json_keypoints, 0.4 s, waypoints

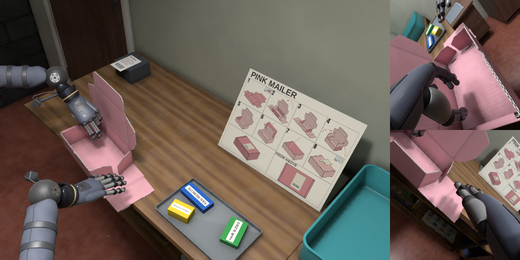R 468 -261 845, 10 0 -99, 99 6 10, 30, tips 56 104 74, 27 144 96, 4 153 102, -17 145 97, -40 122 86. L 652 -3 850, 20 -4 -98, 9 100 -2, 46, tips 15 -16 124, 24 -77 125, 6 -77 125, -10 -40 66, -22 -39 60. Base. Camera 160 -929 1750, 55 49 -67, 66 -75 0
{"right": {"points": [455.8, -261.2, 964.0, 443.7, -262.1, 842.0, 493.2, -259.2, 847.3], "thumb": [56.0, 103.9, 74.2], "index": [26.5, 144.3, 96.1], "middle": [4.1, 153.4, 101.5], "ring": [-17.4, 144.6, 97.4], "little": [-39.5, 122.3, 86.3]}, "left": {"points": [628.2, 1.3, 967.6, 655.4, 29.8, 849.5, 649.3, -36.0, 850.7], "thumb": [15.4, -16.1, 124.1], "index": [23.7, -77.3, 125.2], "middle": [6.3, -77.1, 125.4], "ring": [-10.0, -39.9, 66.2], "little": [-21.6, -39.3, 59.6]}, "base": [0.0, 0.0, 0.000]}

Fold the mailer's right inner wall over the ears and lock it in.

{"right": {"points": [397.1, -260.9, 894.8, 387.8, -261.7, 772.6, 437.2, -259.7, 779.0], "thumb": [55.6, 103.6, 73.9], "index": [26.6, 143.3, 96.8], "middle": [4.2, 153.1, 102.0], "ring": [-17.5, 144.7, 97.2], "little": [-39.0, 124.0, 83.8]}, "left": {"points": [628.3, -6.9, 914.0, 655.9, 21.9, 796.0, 649.8, -44.4, 797.1], "thumb": [15.3, -16.0, 124.2], "index": [23.6, -77.0, 125.0], "middle": [6.4, -77.3, 125.1], "ring": [-10.0, -39.9, 65.7], "little": [-21.2, -38.5, 59.1]}}
